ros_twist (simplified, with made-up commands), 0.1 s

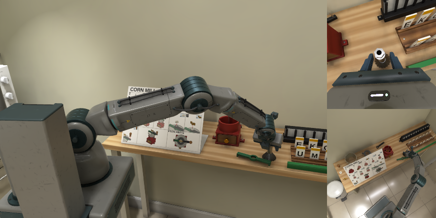R 463 -663 57, 59 -25 -77, -40 -91 -1, 48. Base. Camera -671 -427 727, 90 19 -39, 17 -98 -6

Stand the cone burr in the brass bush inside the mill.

twist: {linear: {x: 0.000, y: 0.000, z: 0.000}, angular: {x: 0.00, y: 0.00, z: 0.00}}
gripper: {position: 0.048}
cmd_vel: {linear: {x: 0.000, y: 0.000}, angular: {z: 0.00}}
